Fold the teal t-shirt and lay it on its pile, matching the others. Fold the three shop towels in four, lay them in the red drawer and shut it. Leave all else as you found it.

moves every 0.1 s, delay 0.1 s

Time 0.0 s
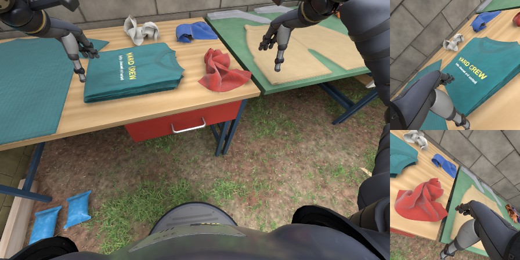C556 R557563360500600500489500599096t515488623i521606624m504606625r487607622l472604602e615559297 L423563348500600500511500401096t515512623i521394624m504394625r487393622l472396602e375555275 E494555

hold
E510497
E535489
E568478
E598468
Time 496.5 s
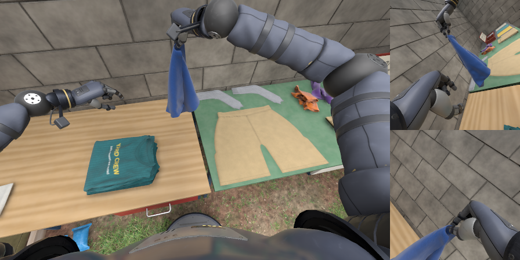C556 R484560379473587542451450572000t515538625i517551625m506545563r490543556l478542551e585550317 L422605354531586541433550445022t515479625i515427626m506456574r490460566l479461559e366574248 E495555

R496491495500495501500 L505504493509498508500
R496492496500495500500 L504504493510498508500
R496493496500495500500t505536482 L504504493510498509500
R496493495500495500500 L504504492510498509500
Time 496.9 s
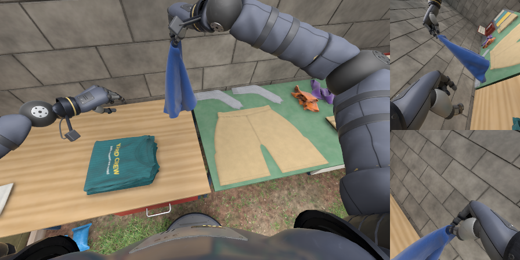C556 R482557378469586540446450567000t514538625i517551625m506545563r490543556l478542551e585549317 L424607351518582554428548450022t515479625i515427626m506456574r490460566l479461559e365571243 E495555

R496492495500495500500 L504504492509498508500
R496492495500495500500 L505504493509498508500
R496493495500495500500 L505504493509498508500
R496493496500495500500 L505505493509499508500
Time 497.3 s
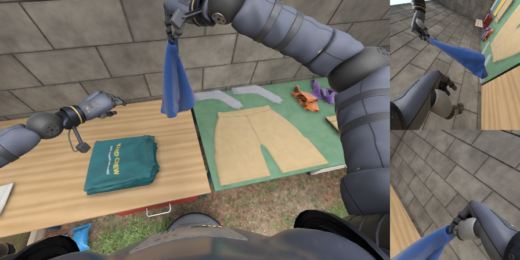C556 R480554375466586537441450563000t514538625i517551625m506545563r490543556l478542551e585547317 L425608349506575566424546455022t515479625i515427626m506456574r490460566l479461559e363568240 E495555

R496493496500494501500 L505504493510498508500
R496493495500494501500 L504504493510498509500
R496493495500495500500 L503505493510498509500
R495492495500495500500 L503505494510497509500
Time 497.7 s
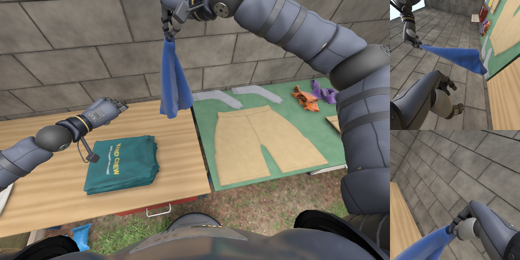C556 R479551373463586534436449558000t514538625i517551625m506545563r490543556l478542551e585546317 L427610346495565576419542459022t515479625i515427626m506456574r490460566l479461559e365578235 E495555

R496492495500495500500 L503505494510497509500
R496492496500495500500e498492500 L503505493510498509500
R496493496500494500500 L504505493510498508500
R496493495500494500500 L504505493510498508500
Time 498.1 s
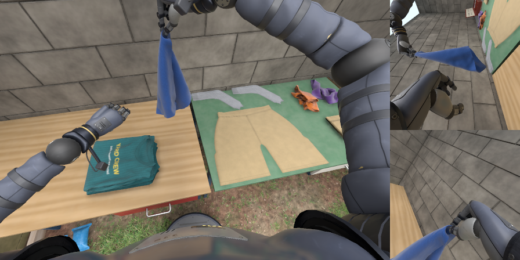C556 R476547371461586531431450553000t514538625i517551625m506545563r490543556l478542551e584543317 L428611343485551584415537462022t515479625i515427626m506456574r490460566l479461559e371591227 E495555

R496492495500495500500 L504505494510498509500
R496492495499495500500 L504505494509497509500
R496493495499495500500 L504505493509497508500
R496493496500495500500 L504505493510498508500
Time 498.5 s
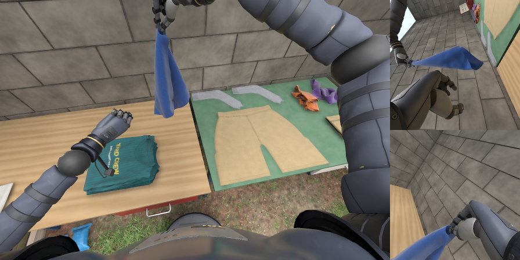C556 R474544369458587527427450547000t514538625i517551625m506545563r490543556l478542551e583542318 L429613341476536590412531464022t515479625i515427626m506456574r490460566l479461559e380602220 E495555

R495493496500495501500 L504505494510498509500
R495493495500495501500 L504505494510498509500
R496493496500494500500 L504506494510498509500
R496492496500494500500 L503506494509498508500
